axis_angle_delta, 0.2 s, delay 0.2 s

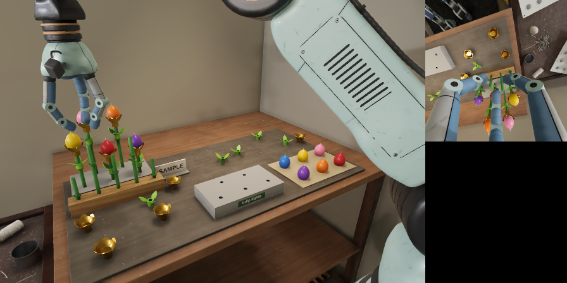R 547 174 276, 0 0 -100, 93 37 0, 30, tips 0 -25 147, 19 11 147, -19 11 147. Base. Camera 31 407 452, 57 -71 -41, -79 -62 -2

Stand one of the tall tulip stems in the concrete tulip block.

position: 3.6 -1.5 -1.0; rotation: 0.00 0.01 -1.00 17.4; gripper: 0.0; thumb: 0.0 2.8 -1.4; index: -3.1 -1.8 -2.2; middle: 3.2 -1.8 -2.2
